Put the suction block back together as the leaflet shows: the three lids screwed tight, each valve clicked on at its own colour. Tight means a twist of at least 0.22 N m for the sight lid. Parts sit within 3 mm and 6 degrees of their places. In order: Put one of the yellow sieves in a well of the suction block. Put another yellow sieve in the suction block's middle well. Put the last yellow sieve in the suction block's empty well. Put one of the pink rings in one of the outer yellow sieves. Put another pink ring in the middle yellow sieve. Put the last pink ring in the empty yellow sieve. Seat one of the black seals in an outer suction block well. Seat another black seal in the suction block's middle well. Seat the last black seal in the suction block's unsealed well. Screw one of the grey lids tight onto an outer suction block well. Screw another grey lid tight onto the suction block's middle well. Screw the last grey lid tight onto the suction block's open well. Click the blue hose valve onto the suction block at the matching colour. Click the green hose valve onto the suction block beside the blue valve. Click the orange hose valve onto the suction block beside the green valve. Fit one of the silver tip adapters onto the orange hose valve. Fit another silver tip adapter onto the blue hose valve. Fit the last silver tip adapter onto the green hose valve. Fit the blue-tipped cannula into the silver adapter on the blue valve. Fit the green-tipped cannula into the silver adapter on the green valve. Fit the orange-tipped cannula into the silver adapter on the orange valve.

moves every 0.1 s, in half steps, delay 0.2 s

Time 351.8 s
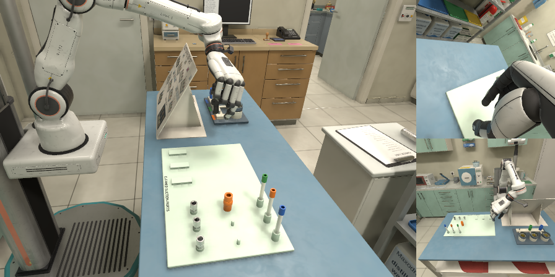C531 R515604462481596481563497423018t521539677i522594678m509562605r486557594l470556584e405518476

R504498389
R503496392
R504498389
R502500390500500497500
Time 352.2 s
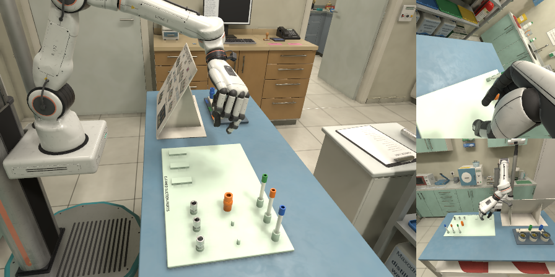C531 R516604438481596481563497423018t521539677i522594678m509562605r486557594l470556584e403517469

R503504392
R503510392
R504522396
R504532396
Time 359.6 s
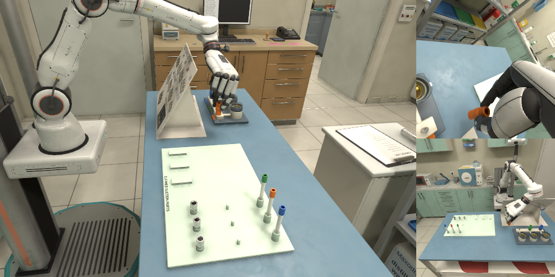C531 R514609494482596480564495423006t521548676i522585678m509564589r485561579l469559572e409522486

R496506560
R497504537
R498500514
hold
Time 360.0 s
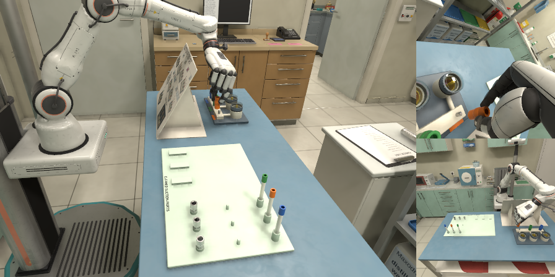C531 R514610511482596479564495423006t521548676i522585678m509564589r485561579l469559572e414526494

hold
hold
hold
hold
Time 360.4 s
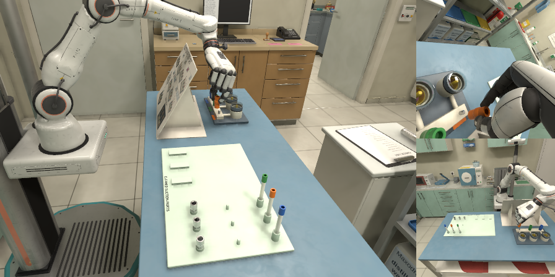C531 R514611512482596480564496423006t521548676i522585678m509564589r485561579l469559572e414527495

R499498496
hold
R499498496
Rt503514496
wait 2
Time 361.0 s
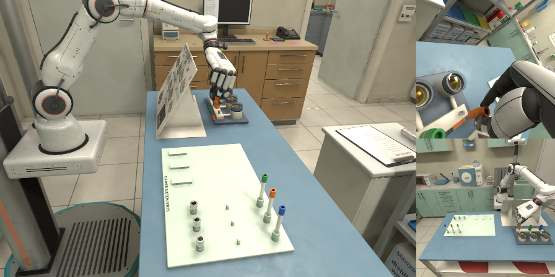C531 R514611512482596480564496423006t521548676i522585678m509564589r485561579l469559572e414527495

R504500502
R507504507
R510506507
R510506507
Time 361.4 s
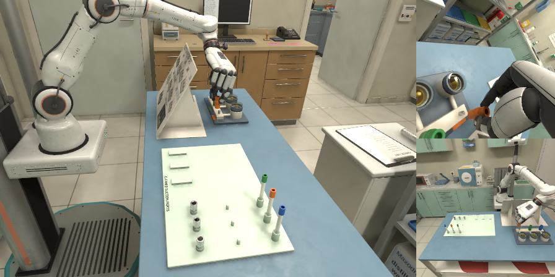C531 R514611512482596480564496423006t522548676i522585678m509564589r485561579l469559572e414527495

R507506503
R500508500
R499508498
R499510498
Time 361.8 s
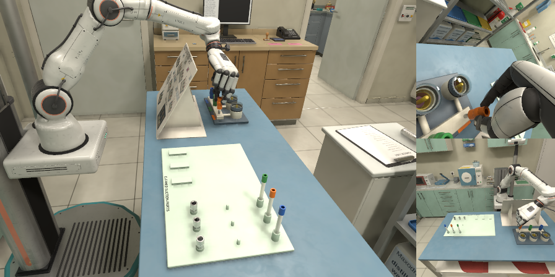C531 R517613514481596480564496423006t522548676i522585678m509564589r485561579l469559572e417529497

R498508497
R498502497
hold
hold
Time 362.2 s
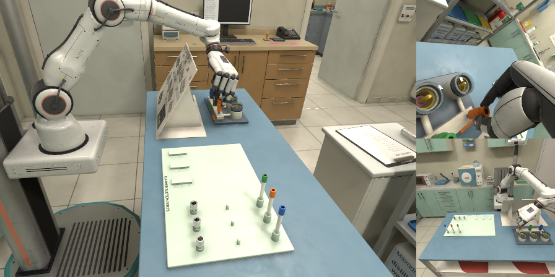C531 R517615514482596480564496423006t522548676i522585678m509564589r485561579l469559572e417530497

hold
R499502498t502515496i502487496
R499506498t502516496i502486496
R498512497
R498516497t502516495
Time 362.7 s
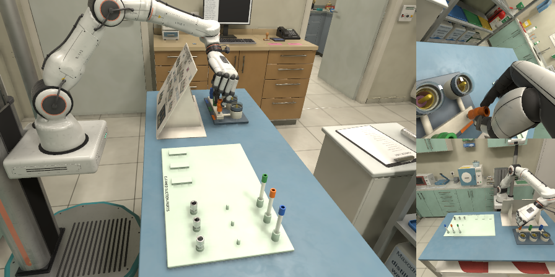C531 R517615514482596480564496423006t522548676i522585678m509564589r485561579l469559572e417530497

R498520497
R498520497
R496522498
R496522498
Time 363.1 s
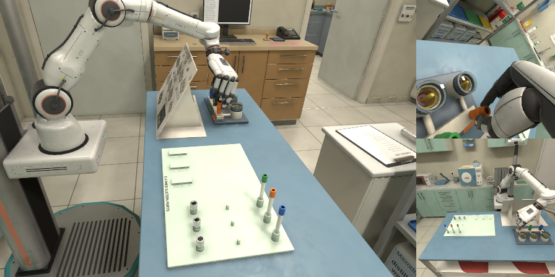C531 R517617514482596480564496423005t521549676i522586678m509564589r485561579l469559572e418530497

hold
Rt505514496
R498516497
hold
R498514497t503513496
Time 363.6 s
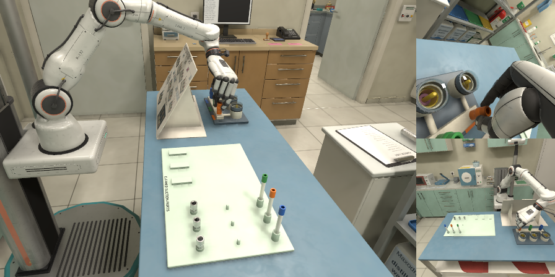C531 R517619514482596480564496423005t520549676i522586678m509564589r485561579l469559572e418530498

R498506497t503512497i502487496
R498498497t503511497i502488496
R498496497t503510498i502489497
R498494497
Rt502510497i502490497
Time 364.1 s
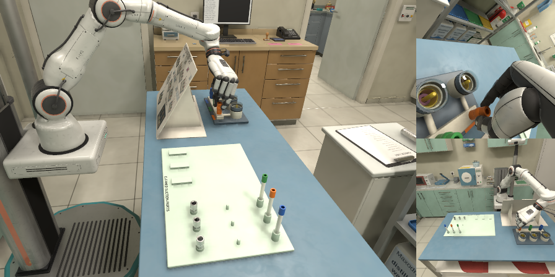C531 R517618514482596480564496423005t520548676i522586678m509564589r485561579l469559572e418530497

Rt501510497i501490497
hold
Ri501491497
Rt501507498i501493498
Rt500502499i500498499
Rt500499500i500501500
Rt500499500i500501500
Rt500498500i500502500
Rt500498500
Rt500494500i499505500m500499502r500499502l500499502
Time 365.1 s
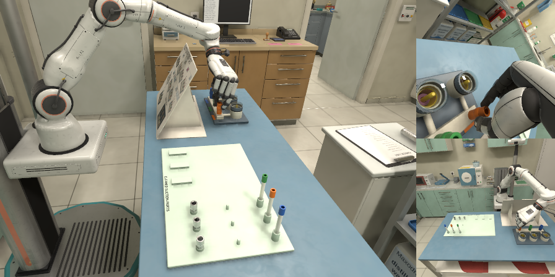C531 R517618514482596480564496423008t521546676i522588678m509564589r485561579l469559572e418530497

Ri499505500m500500503
Rt501496500m500498510r500497508l501497507
Rt501498500m500499507r500498505l501498505
Rm500497507r501496506l501498508
